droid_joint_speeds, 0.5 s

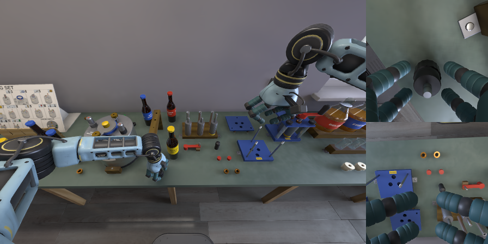R joints 118 61 -98 107 -72 101 139, 436 -261 1071, 0 0 -100, 2 100 0, 16, tips 18 -16 109, 19 17 109, -19 16 109, -19 -16 109. L joints 73 37 -103 105 -110 72 46, 408 115 756, 0 0 -100, 89 -45 0, 36, tips 18 26 131, 19 -26 131, -19 -26 131, -19 26 131. Torso joints 667. Base. Head 0 45. Camera 135 -1 1370, 70 0 -71, 0 -100 0

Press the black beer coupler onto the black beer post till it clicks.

[0.00, 0.00, 0.00, 0.00, 0.00, 0.00, 0.00, 0.85, 0.000, 0.000, 0.000, 0.000, 0.000, 0.000, 0.000, 0.000, 0.000, 0.000, 0.000, 0.000, 0.00, 0.00, 0.00, 0.00, 0.00, 0.00, 0.00, 0.78, 0.000, -0.012, 0.000, 0.000, 0.012, 0.002, 0.000, 0.008, 0.000, 0.000, -0.008, 0.000, 0.000, 0.000, 0.000, 0.000, 0.00, 0.00]
